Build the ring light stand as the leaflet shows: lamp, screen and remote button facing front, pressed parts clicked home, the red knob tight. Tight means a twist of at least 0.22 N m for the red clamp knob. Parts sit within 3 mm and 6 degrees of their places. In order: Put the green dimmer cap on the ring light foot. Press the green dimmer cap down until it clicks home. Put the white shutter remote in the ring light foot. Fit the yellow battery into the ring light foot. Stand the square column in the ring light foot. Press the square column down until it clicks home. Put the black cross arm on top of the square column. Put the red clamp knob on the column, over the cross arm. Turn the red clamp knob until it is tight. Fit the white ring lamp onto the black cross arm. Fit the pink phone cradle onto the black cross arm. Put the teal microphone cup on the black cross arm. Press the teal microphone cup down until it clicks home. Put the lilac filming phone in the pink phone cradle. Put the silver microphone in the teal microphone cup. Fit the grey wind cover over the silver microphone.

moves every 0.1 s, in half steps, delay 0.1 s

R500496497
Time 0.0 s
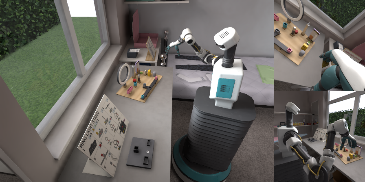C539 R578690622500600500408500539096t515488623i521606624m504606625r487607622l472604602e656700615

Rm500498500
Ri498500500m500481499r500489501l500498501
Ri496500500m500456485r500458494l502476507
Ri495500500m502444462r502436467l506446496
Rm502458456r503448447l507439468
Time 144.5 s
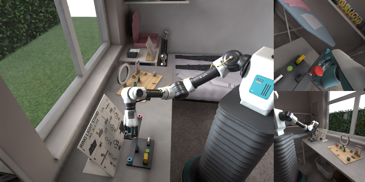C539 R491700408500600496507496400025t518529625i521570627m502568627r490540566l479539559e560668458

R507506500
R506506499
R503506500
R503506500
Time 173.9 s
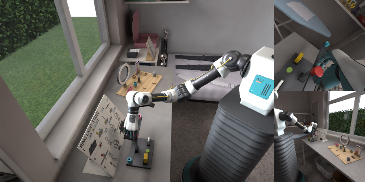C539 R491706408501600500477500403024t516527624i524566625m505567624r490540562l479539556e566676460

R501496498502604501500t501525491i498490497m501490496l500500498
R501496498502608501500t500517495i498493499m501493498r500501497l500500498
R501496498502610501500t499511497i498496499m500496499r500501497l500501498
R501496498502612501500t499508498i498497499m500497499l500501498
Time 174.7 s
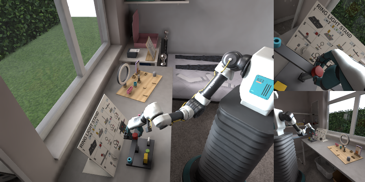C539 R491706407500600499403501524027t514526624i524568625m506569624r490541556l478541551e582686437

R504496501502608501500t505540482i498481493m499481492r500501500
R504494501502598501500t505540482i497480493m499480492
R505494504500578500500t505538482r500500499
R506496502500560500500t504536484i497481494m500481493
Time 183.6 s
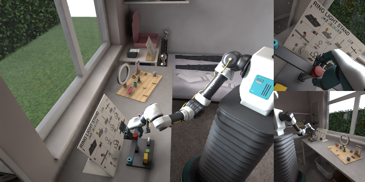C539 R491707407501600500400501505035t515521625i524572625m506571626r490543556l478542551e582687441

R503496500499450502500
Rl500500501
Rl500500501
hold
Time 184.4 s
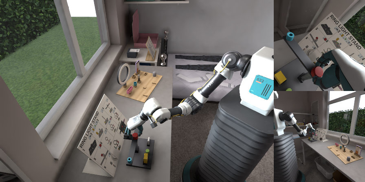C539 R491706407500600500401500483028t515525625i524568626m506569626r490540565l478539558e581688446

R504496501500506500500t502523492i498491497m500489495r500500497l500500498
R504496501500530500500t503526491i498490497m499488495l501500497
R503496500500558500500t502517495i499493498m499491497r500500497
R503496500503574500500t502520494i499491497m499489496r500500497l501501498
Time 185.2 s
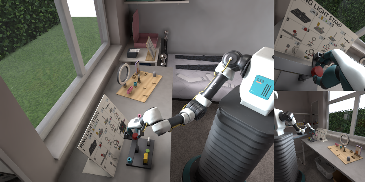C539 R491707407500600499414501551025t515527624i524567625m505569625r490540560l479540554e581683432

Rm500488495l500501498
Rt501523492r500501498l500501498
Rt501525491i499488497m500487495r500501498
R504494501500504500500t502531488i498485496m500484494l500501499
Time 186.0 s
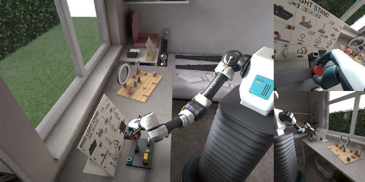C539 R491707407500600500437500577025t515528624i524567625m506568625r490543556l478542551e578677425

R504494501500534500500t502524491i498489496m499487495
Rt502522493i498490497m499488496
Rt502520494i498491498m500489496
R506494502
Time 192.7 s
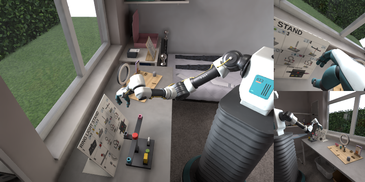C539 R472683455501600500414501551040t515519625i524574625m506575626r490540566l479539559e561669469

R464474597502482501500
R468476595499482502500
R473474599499482502500
R477474600500482500500
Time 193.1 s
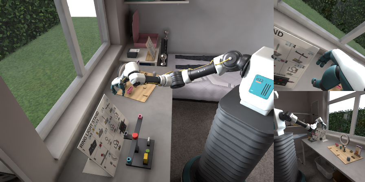C539 R464679474501600500408501540040t515519625i524574625m506575626r490540566l479539560e560662481

R481478598502484501500
R486480588500484503500
R491484575499486502500
R493486561500490500500
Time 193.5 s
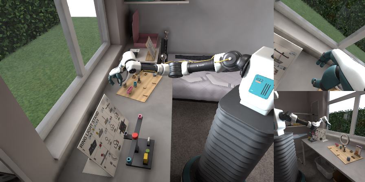C539 R459675495501600500404501528040t515519625i524574625m506575626r490540566l479539560e560652494

R496490546502492501500
R499494529
R502494514
R504496501500500500500
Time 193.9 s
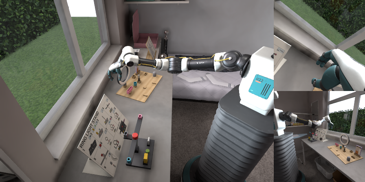C539 R457673506500600500402500522040t515519625i524574625m506575626r490540566l479539560e560647497

hold
hold
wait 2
R505496496
R506496495
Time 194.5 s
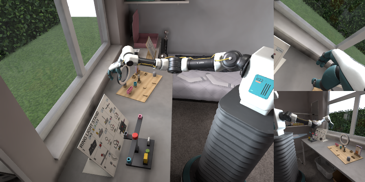C539 R457673506500600500402500522040t515519625i524574625m506575626r490540566l479539560e559647497

hold
hold
hold
B501496495
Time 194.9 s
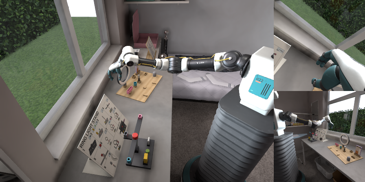C539 R458673505501600500402500522040t515519625i524574625m506575626r490540566l479539560e560647497

B502487484
B503476472
B504466462
B505460456
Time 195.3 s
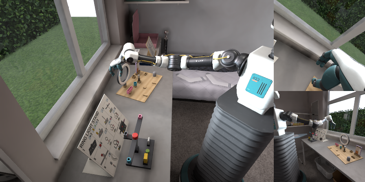C539 R458673521500600501404500528040t515519625i524574625m506575626r490540566l479539560e559647505

B505458453
B504459453
B504463458
B503471467
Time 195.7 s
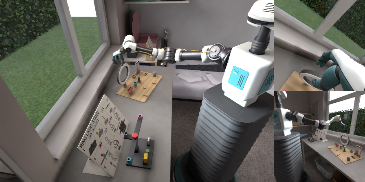C539 R459674563501600500409501541040t515519625i524574625m506575626r490540566l479539560e558647531

R511490491 B502481477
B501492490
hold
hold
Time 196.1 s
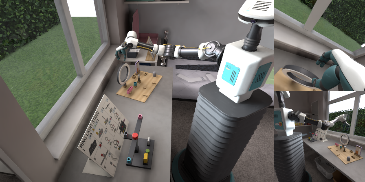C539 R463674579500600500411501546040t515519625i524574625m506575626r490540566l479539560e560647545

hold
hold
hold
hold
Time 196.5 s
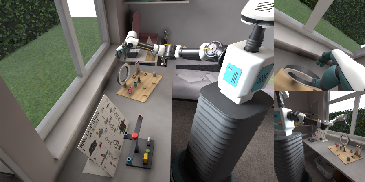C539 R463674578501600500411501546040t515519625i524574625m506575626r490540566l479539560e560647544

hold
hold
hold
R507508497t500503500i500497500m500496500
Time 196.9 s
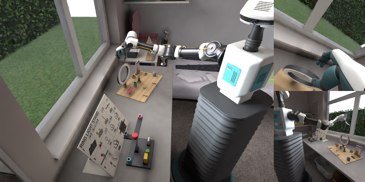C539 R463673578500600500411500546040t515519625i524574625m506575626r490540566l479539560e560647545

R507524500t501511498i500496499m500495498r500500499l500500499
R509538501t500503500i500498500m500497500r499500500l501500500
R510542500500498503500t501513497i499494499m500494498r500500499l500500499
R507540497t499497501i500500501m500501501r500500501l501500500
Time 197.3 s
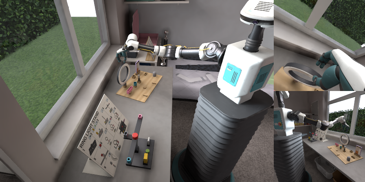C539 R464680578500600500411500546030t516525624i524571625m506571625r490540566l479539559e562648546

R505534496
R505526496t499493501m500503501l500500501
R504518498
hold
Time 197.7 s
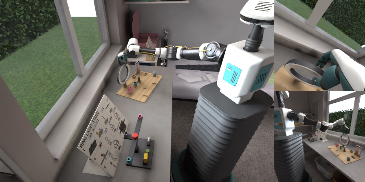C539 R464688578499600500411499545032t515523624i523571626m506571625r490540566l479539560e565651547

R504500498
hold
hold
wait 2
Rt502515500i498491500m497489501
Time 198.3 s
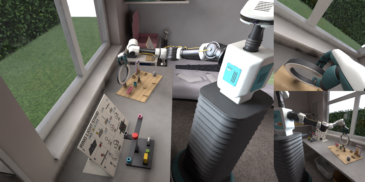C539 R464689578499600500411499545033t515522624i523571626m506571625r490540567l479539560e565652547

Rt502517501i498491501m497490502
Rt502514500i498491500m498489500
Rt501512499i499490500m500487498
Rt501518496m501485497
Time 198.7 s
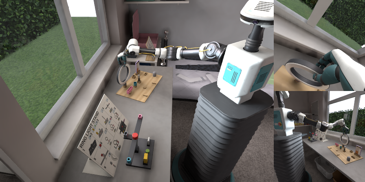C539 R464688578499600500411499545018t516531626i522565627m503564628r490540567l479539560e565651547

Rt501526492
Rt501530490i499485497m501488496
Rt500530489
Rt499531489
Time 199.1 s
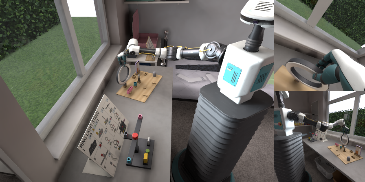C539 R464688578499600500411499545016t516531627i521564629m503562629r490540567l479539560e565651547

hold
hold
R505488496
R505474496
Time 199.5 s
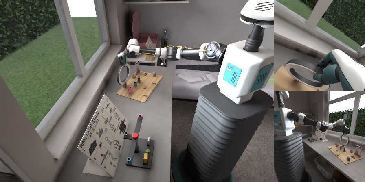C539 R464688578499600500411499545016t515531627i521563629m503563629r490540567l479539560e565651547

R504462498
R504458495
R504462484
R505468466500498497500
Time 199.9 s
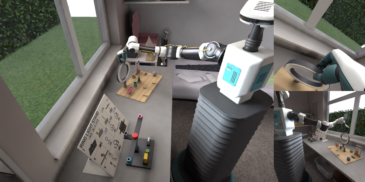C539 R464681577499600500411499545016t515532627i521563629m503563630r490540567l479539560e564649548

R502472442
R500474418500496500500
R499474403500494500500
R500472394500494500500
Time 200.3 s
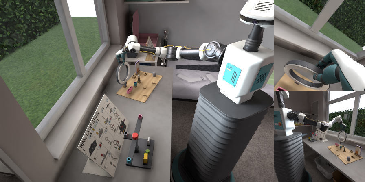C539 R463677564500600501410500543016t514532627i521563629m503563630r490540567l479539560e564651547

R502470391500494500500
R504472389500494500500
R506472389498492499500
R511472389498492499500
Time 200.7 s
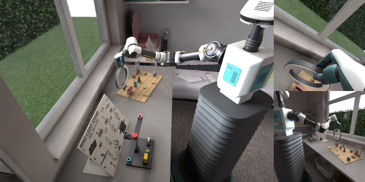C539 R463671541500600500408499539016t514532627i521563629m503563630r490540567l479539560e560657538

R516472393500494500500
R517472391500494500500
R517470391500494500500
R514468392500494500500
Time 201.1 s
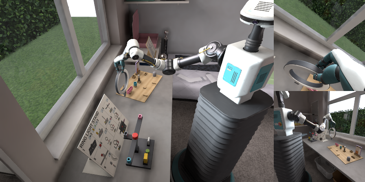C539 R466666517500600500406500534016t514532627i521563629m503563630r490540567l479539560e554665522

R510466391501494498500
R506466393501494498500
R501466392500492500500
R500466394500492500500
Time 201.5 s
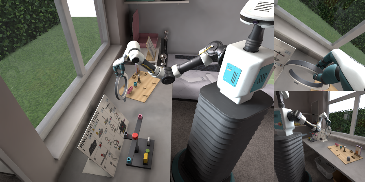C539 R467660494500600501405500530016t514532627i521563629m503563630r490540567l479539560e548667499

R499468396500494500500
R495470400500494500500
R495476415
R497480429500496500500
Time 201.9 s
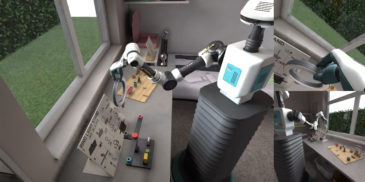C539 R466654472500600501403500525016t514532627i521563629m503563630r490540567l479539560e545662477

R500484446
R501488461499498502500
R501492478
hold
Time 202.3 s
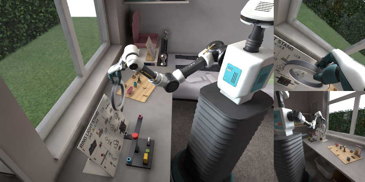C539 R465652462500600501403500524016t514532627i521563629m503563630r490540567l479539560e546658466

hold
hold
hold
hold
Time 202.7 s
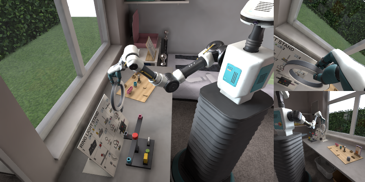C539 R465652461500600500403500524016t514532627i521563629m503563630r490540567l479539560e546658466

R504494501
hold
hold
hold
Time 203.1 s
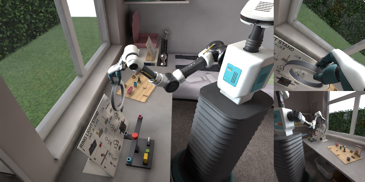C539 R465652462500600500403500524016t514532627i521563629m503563630r490540567l479539560e546658466

R503496500 B497502500
B488509499
B479516498
B475519498
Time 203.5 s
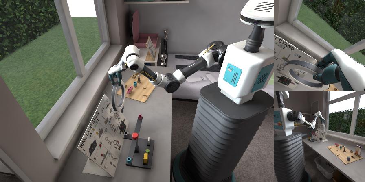C539 R469653462500600500403500524016t514532627i521563629m503563630r490540567l479539560e552658465

B479515499
B489507499
hold
hold
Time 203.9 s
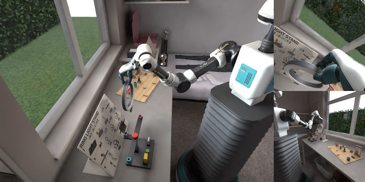C539 R481650460499600500403499524016t514532627i521563629m503563630r490540567l479539560e559658464

hold
hold
hold
hold
